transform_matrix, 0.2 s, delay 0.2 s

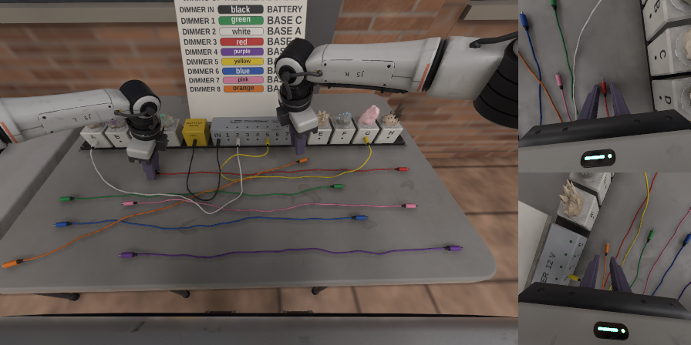R 565 -112 81, 14 -18 -97, -95 -30 -8, 26. L 523 327 15, 0 30 -95, 100 1 0, 26. Base. Head 0 53. Camera 144 0 506, 61 0 -79, 0 -100 0
right matrix: 0.275 -0.951 0.139 0.565 -0.938 -0.298 -0.179 -0.112 0.212 -0.082 -0.974 0.081; gripper: 0.026
left matrix: -0.012 1.000 0.001 0.523 0.954 0.011 0.300 0.327 0.300 0.004 -0.954 0.015; gripper: 0.026
base: 0.000 0.000 0.000
head: 0.001 0.919

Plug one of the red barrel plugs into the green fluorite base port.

left gripper: 0.000
head: 0.004 0.919
